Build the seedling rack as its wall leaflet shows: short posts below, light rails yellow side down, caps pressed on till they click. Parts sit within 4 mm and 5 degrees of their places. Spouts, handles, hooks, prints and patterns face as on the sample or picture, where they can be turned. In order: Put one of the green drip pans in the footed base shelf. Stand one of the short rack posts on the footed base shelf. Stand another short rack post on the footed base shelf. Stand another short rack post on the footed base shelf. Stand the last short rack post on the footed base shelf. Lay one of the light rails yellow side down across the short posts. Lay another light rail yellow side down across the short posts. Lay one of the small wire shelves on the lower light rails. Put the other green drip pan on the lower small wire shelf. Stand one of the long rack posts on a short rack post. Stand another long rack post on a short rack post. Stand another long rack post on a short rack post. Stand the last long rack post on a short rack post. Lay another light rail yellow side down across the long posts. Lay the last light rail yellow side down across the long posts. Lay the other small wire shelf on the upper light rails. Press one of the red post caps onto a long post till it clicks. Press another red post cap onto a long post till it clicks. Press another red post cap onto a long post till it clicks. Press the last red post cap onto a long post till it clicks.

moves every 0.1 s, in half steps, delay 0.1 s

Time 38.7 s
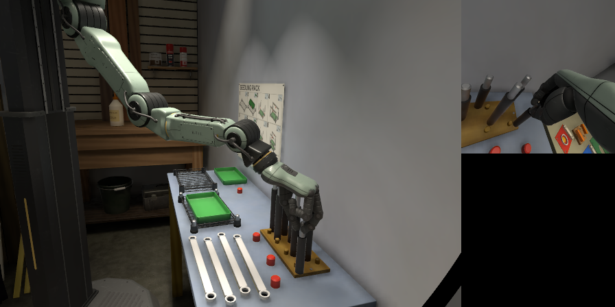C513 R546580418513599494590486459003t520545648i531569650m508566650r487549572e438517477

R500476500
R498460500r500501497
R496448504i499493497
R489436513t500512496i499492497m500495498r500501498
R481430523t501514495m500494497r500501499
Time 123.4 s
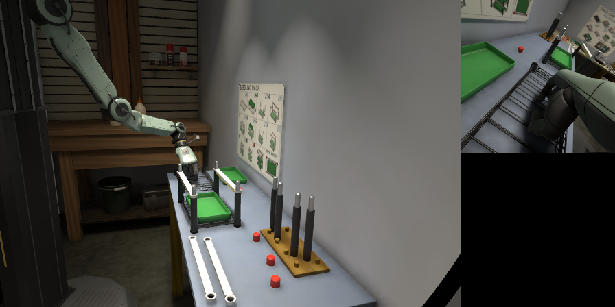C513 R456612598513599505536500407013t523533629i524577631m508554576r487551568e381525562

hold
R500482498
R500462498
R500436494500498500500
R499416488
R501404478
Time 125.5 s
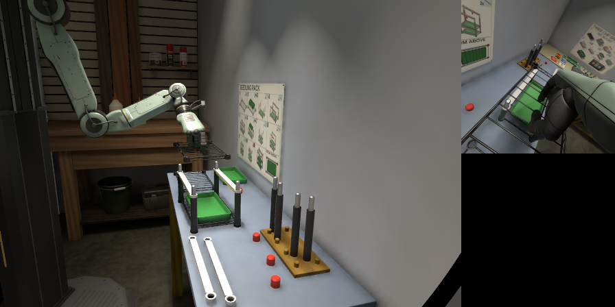C513 R471565536512599507541501409013t523533629i523577631m508554576r487551567e371536531

R528516405
R526514413
R521510435
R514506457
R507502480
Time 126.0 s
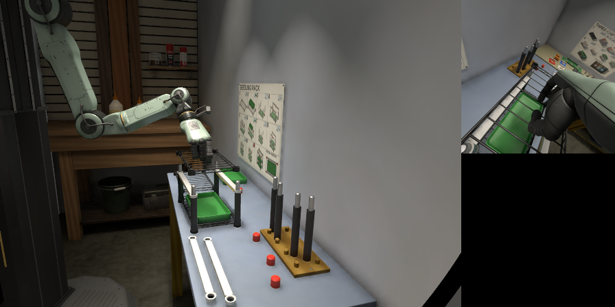C513 R478569512512599507541501409013t523533629i523577631m508554576r487551567e373536525

R502500494
R500500500
hold
hold
hold
hold
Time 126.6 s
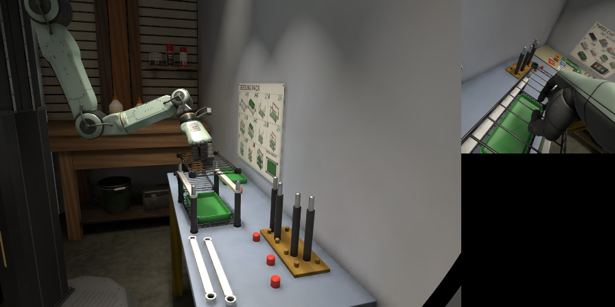C513 R479569509513599506540500409013t523533629i523577631m508554576r487551567e373536524

R500512500
R500524500500498500500
R500528500
R500526500
R500524500
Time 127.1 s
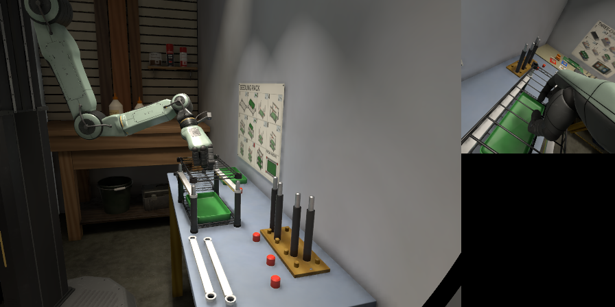C513 R479574509513599506541500409013t523533629i523577631m508554576r487551567e372536524

R498518500
R498518500
R498518500t500509495
R500518500
R500518500
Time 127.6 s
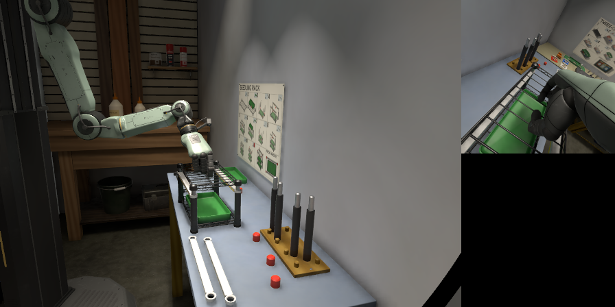C513 R479580509513599506541500409013t523533629i523577631m508554576r487551567e371537524

R498518500
R498514500
R500508500
hold
hold
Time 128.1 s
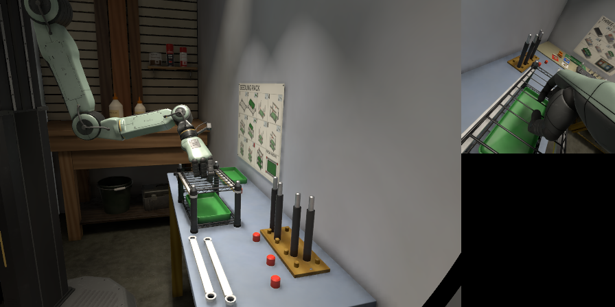C513 R479584509513599506541500409013t523534629i523577631m508554576r487551567e370537524

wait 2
Rt500504498i501495498
R498498500t499500500i500499500
Rt500499500i500501500
hold
Rt500498500i500502500
Rt500498500
Rt500495500i499506500m500499503r500499503
Rm500498508r500499506
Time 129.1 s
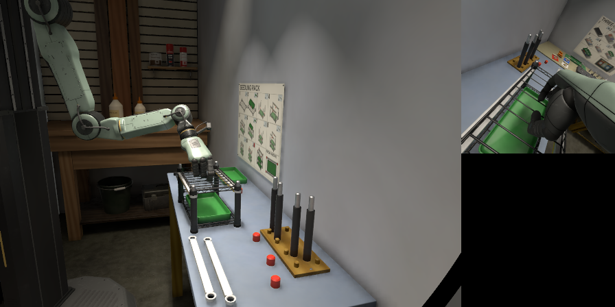C513 R479584509513599506541500409017t522531629i523579631m508554576r487551567e370537524

Rm500498509r500499506
R500498500t500500499m500499508r500499507
R500486500m500500506r500499506
R500472500r500498505
R500458500r500499503
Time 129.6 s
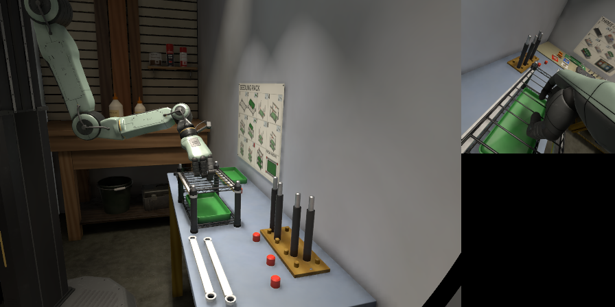C513 R479582509513599506541500409021t522528628i522584631m508552588r487549578e370537524

R500452500
R500458500
R500470500
R500484500
hold
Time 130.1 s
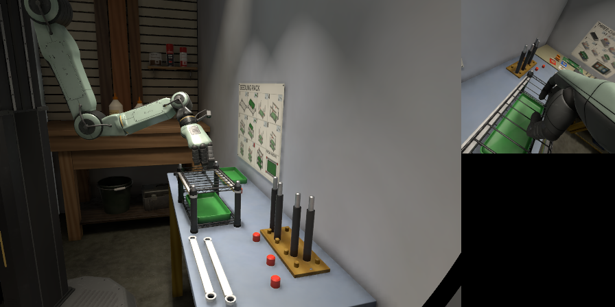C513 R479571509513599506541500409021t522528628i522584631m508552589r487548580e372536524

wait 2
Rt500499502i500502502m500500502
Rt500493510i500510511m499501514
Rt501479519i501525518m498514538
Rt499467517i505534515m499549554
Rt498469509i508528506m501563545
